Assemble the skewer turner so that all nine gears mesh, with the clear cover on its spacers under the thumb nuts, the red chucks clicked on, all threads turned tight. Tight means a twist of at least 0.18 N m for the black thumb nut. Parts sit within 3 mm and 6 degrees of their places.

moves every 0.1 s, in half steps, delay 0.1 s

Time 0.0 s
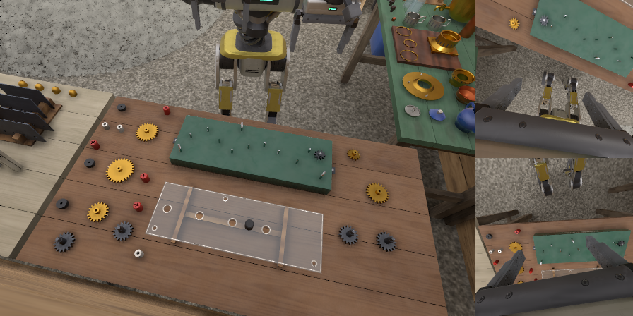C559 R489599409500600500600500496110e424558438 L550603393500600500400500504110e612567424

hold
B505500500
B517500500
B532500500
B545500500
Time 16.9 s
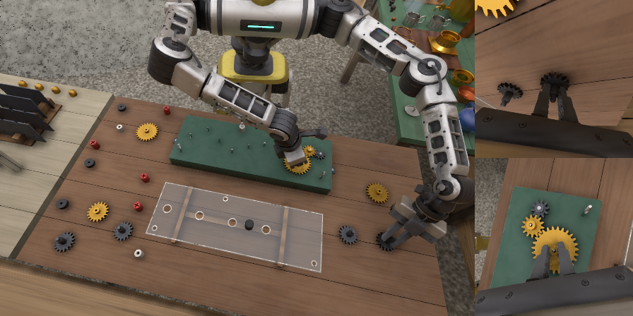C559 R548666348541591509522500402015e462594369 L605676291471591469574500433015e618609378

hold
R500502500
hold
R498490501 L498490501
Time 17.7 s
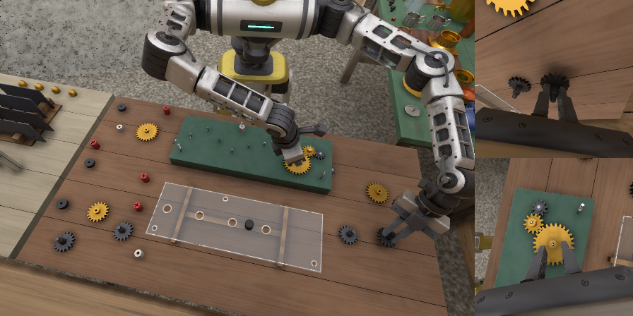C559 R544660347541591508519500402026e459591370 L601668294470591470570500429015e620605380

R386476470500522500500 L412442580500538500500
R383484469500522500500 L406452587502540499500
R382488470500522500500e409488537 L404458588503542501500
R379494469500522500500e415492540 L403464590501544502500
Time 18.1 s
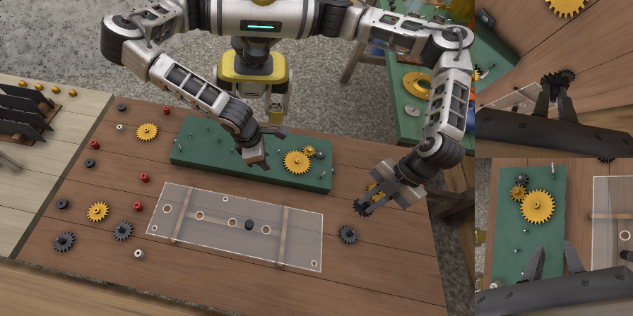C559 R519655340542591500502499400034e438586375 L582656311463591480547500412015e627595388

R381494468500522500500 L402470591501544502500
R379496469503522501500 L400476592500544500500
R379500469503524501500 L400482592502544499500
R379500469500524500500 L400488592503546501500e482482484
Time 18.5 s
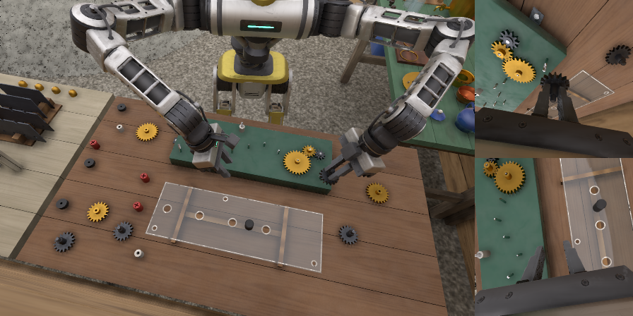C559 R492654333542591494485500401034e420586384 L560650332459591493516499401015e629592391

R381502468498522501500 L400496592501546502500
R381504468501522502500e457510540 L407512589500542500500
R379506469501522502500e465510534 L418532579501536502500
R381504468500522500500e469514533 L441540557501526502500
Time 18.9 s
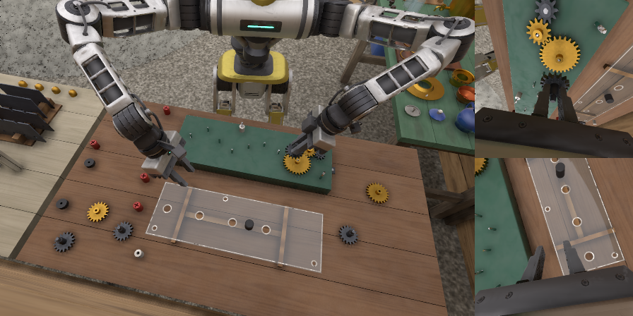C559 R465655326540591486467500405034e408589394 L539651351459591507483500401015e623589386

R380508471500524500500e476514525 L469538528500514500500
R379510469500524500500 L489528510500506500500
R381510468500522500500
R381516468501522502500
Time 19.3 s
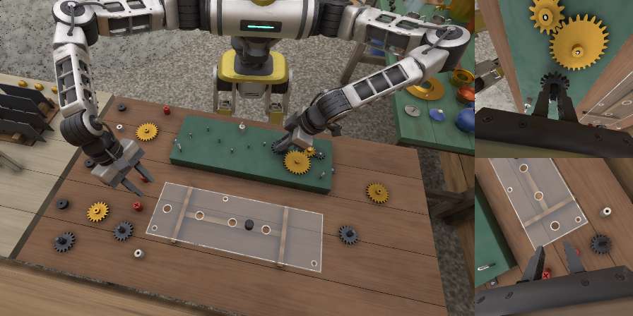C559 R438656319538590479451501413034e402592400 L533659357460591511473500404015e619591381

R381518468499522503500
R387524472498522501500
R397530474500520500500
R419532479500516500500
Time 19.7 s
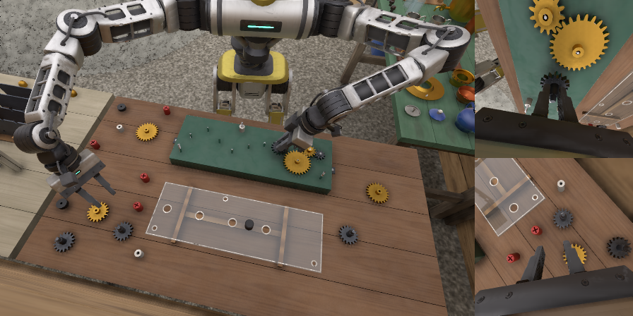C559 R412661313533590474437500422034e402598399 L533659357460591511473500404015e619591381

R454530487
R480520494499504503500
R494508496 L500500500
hold
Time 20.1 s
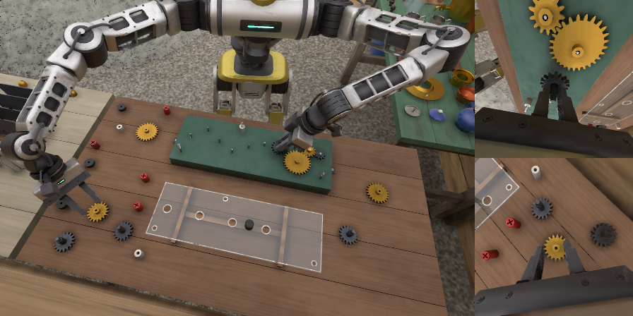C559 R403667311531591472433500426034e405603394 L533659357460591511473500404015e619591381

R500500500
hold
R500508500 L500504500
R502522499 L499510498503500501500
R502534499 L499518498
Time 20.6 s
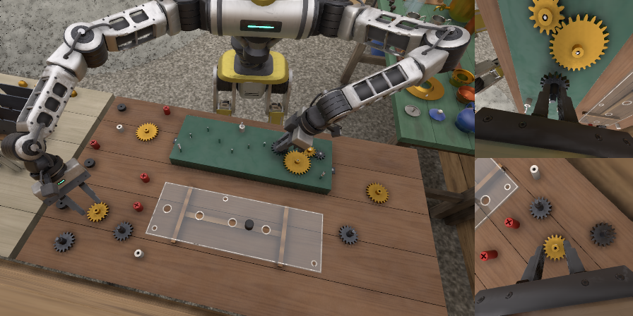C559 R402667311531591471433500426034e405604394 L533659357460591511473500404015e619592381

R502536499 L500524500
R501530502 L500524500
R500520500 L500522500
R500512500 L500516500
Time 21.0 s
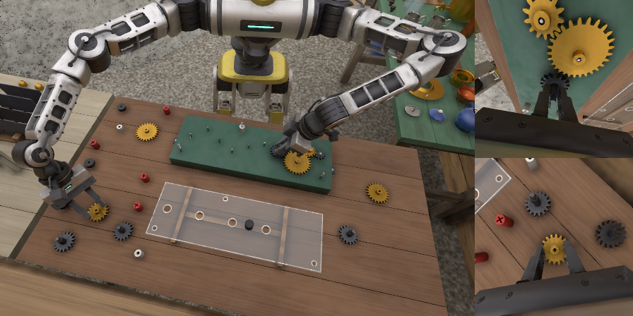C559 R403674310531591471433500426034e406607393 L533664357459591512473501404015e618594380

hold
R500500500500500500466
hold
R500500500
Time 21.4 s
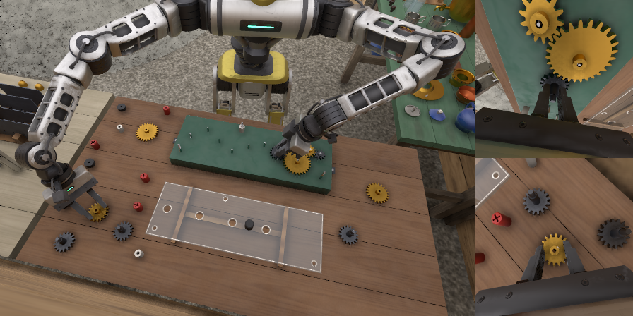C559 R403676310531591471433500426023e406608393 L533666357459590512473501404015e618595380

hold
hold
hold
L500502500500500500511
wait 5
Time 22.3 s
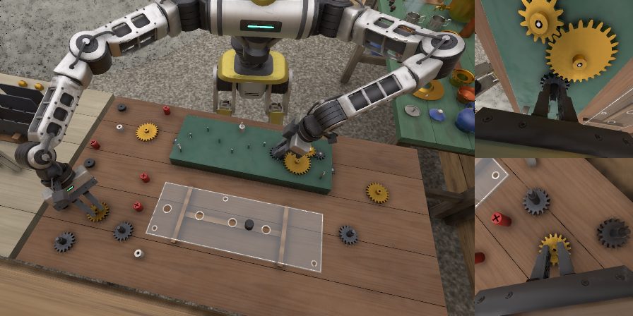C559 R403676310531591471433500426014e406608393 L533666357459590512473501404015e618595380

hold
hold
R501490502 L500490500
R505474502 L500472500
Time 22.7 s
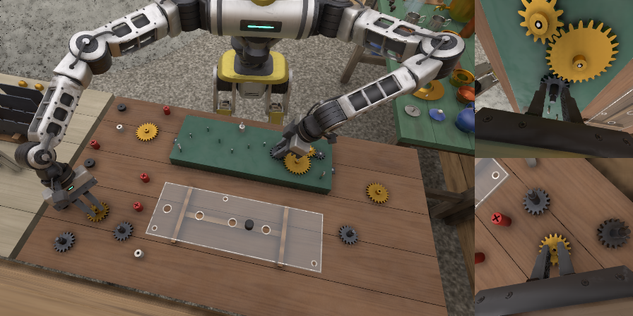C559 R403676311531591472433500426014e406608393 L533666357459590512473501404026e618595379

R528458511500494500500e486464518 L510454489500498500500
R565450529500486500500 L526440466500492500500
R594452539499482498500 L543444442500484500508
R611460547501478497500 L561468418500478500500
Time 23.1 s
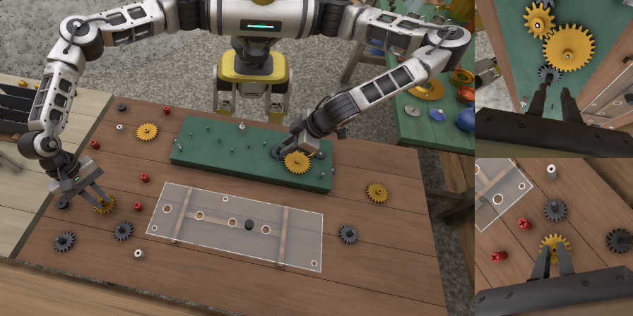C559 R413667315533591473438500422014e402601398 L537655352459591510478501403026e620592382

R620468552502476499500 L573488401500474500500e511502510
R622476552502474499500e494474516 L575500398500472500500e504504505
R621480553500474500500e501476506 L575506398499472498500
R623482554500476500500e505480497 L576514399499472498500
